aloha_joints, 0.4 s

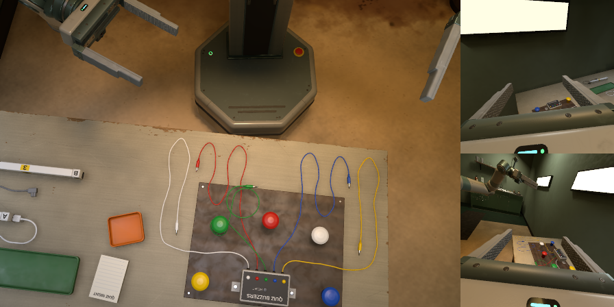R joints 12 43 33 136 -69 76 -23, 438 -269 1130, 47 87 -14, 88 -45 14, 128. L joints 72 60 -36 132 57 -65 -131, 626 236 1262, 88 -43 -19, -42 -90 9, 128. Torso joints 645. Base. Camera 836 -129 1784, -28 1 -96, 2 100 0
[1.258, 1.040, -0.622, 2.310, 0.989, -1.131, -2.290, 1.00, 0.217, 0.744, 0.574, 2.371, -1.206, 1.326, -0.408, 1.00, 0.645, 0.000, 0.000, 0.000]

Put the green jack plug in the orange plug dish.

[1.259, 1.045, -0.619, 2.315, 0.992, -1.131, -2.287, 1.00, 0.217, 0.745, 0.579, 2.377, -1.203, 1.326, -0.404, 1.00, 0.645, -0.001, 0.000, 0.000]
